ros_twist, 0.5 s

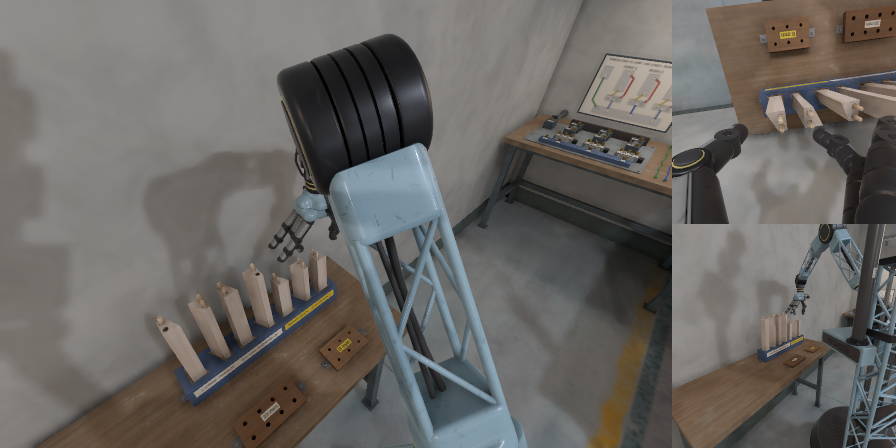R 693 167 296, -4 6 -100, -43 90 7, 88, tips 0 -61 176, 30 121 160, 0 50 178, -30 121 161. Base. Camera 25 193 908, 76 -10 -64, -13 -99 0

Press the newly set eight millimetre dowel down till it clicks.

twist: {linear: {x: 0.000, y: 0.000, z: 0.000}, angular: {x: 0.00, y: 0.00, z: 0.00}}
gripper: {position: 0.073}
thumb: {thumb_x: 0.000, thumb_y: 0.009, thumb_z: 0.000}
index: {index_x: 0.000, index_y: 0.000, index_z: 0.000}
middle: {middle_x: 0.000, middle_y: -0.014, middle_z: 0.000}
ring: {ring_x: 0.000, ring_y: 0.000, ring_z: 0.000}
cmd_vel: {linear: {x: 0.000, y: 0.000}, angular: {z: 0.000}}
